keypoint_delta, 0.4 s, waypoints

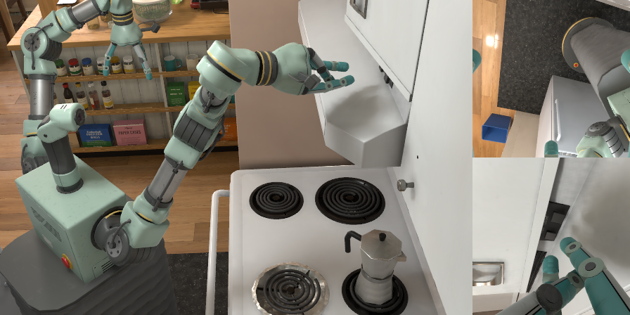R 172 491 880, 92 24 32, -32 92 22, 30, tips 0 34 130, 13 12 155, -15 8 155. L -364 772 1463, 0 100 0, 71 0 -71, 142, tips 0 82 147, 71 -41 147, -71 -41 147. Camera 2160, -3 62 79, 100 6 0

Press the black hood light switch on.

R557520525499505504501496502t500500500i500500500m501499500 L501500500
